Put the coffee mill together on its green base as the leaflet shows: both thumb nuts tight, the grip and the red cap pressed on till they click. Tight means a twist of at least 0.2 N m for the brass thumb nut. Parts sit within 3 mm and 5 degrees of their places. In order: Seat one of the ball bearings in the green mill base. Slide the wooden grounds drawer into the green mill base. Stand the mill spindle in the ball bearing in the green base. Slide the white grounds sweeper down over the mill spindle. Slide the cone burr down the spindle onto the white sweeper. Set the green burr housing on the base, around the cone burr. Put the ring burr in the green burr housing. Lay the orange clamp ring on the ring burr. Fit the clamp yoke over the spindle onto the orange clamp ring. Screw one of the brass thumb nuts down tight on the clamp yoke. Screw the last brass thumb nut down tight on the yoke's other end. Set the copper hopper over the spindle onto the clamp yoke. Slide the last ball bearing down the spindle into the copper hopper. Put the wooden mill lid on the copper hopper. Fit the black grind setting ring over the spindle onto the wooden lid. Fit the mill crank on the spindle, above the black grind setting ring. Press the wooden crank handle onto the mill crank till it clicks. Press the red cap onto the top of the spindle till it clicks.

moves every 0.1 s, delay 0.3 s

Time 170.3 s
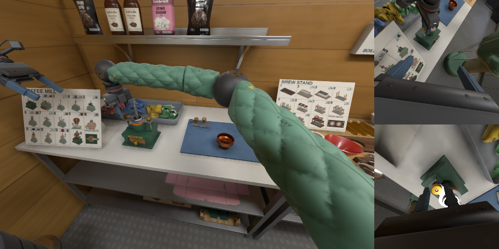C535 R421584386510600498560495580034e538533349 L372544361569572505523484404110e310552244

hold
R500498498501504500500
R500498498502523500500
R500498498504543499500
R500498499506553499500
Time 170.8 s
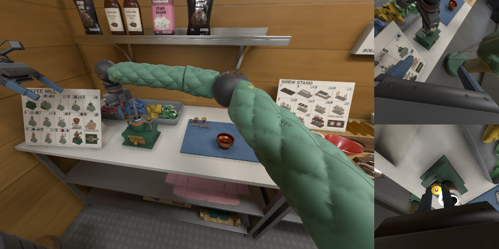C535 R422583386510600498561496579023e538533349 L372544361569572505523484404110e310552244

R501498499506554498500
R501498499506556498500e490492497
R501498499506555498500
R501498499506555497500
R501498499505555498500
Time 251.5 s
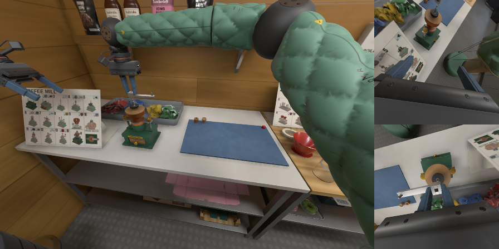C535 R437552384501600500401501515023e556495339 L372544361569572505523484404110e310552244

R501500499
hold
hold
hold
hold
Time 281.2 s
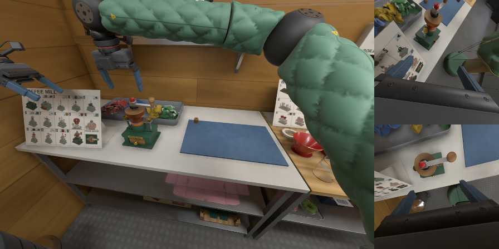C535 R442540366503598517599500485110e566499342 L372545361569572505523484404110e310552244

hold
hold
hold
hold
hold
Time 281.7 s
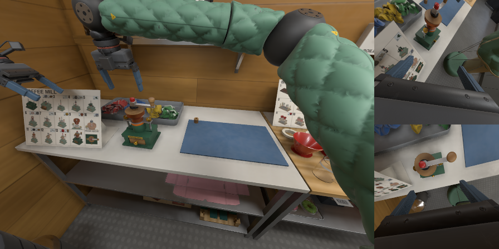C535 R442540366503598517599500485110e566499342 L372545361569572505523484404110e310552244

done
